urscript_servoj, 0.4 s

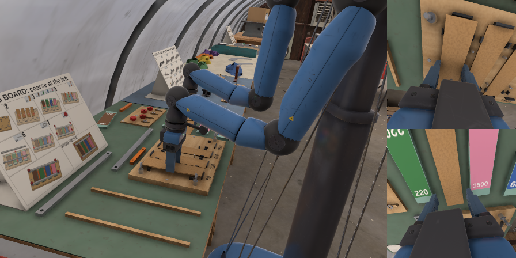R joints 38 -4 109 0 -105 70, 342 -417 46, 0 0 -100, -95 30 0, 70. L joints -35 9 93 0 -103 15, 419 -19 45, 0 0 -100, -33 -94 0, 53. Torso joints 724. Base. Camera 481 842 530, -13 -92 -38, -99 10 9
servoj([0.6549, -0.0649, 1.8977, -0.0014, -1.8318, 1.2170]) # right
rq_move(66) # right
servoj([-0.6064, 0.1604, 1.6285, -0.0032, -1.7911, 0.2691]) # left
rq_move(112) # left
set_torso([0.724])
set_base([0.000, 0.000, 0.0000])

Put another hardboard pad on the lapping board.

servoj([-0.6064, 0.1596, 1.6073, -0.0032, -1.7692, 0.2693]) # left
rq_move(139) # left
set_base([0.000, 0.000, 0.0004])
